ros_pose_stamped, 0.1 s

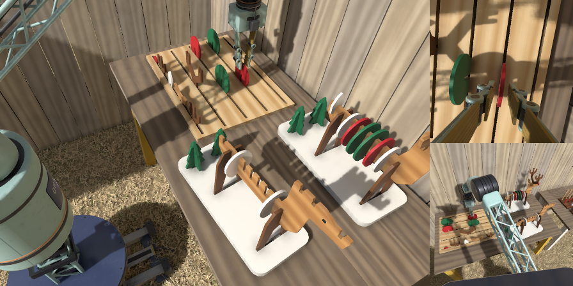R 951 210 119, 1 0 -100, 100 -1 1, 28. Base. Camera 336 -698 875, 31 57 -76, 89 -46 1
pose: {position: {x: 0.9510, y: 0.2103, z: 0.1195}, orientation: {x: 0.712, y: 0.702, z: 0.002, w: 0.002}}
gripper: {position: 0.0282}
base: {forward: 0.0000, left: 0.0000, turn_left: 0.000}

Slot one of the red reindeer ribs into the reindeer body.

pose: {position: {x: 0.9510, y: 0.2103, z: 0.1196}, orientation: {x: 0.712, y: 0.702, z: 0.002, w: 0.002}}
gripper: {position: 0.0002}
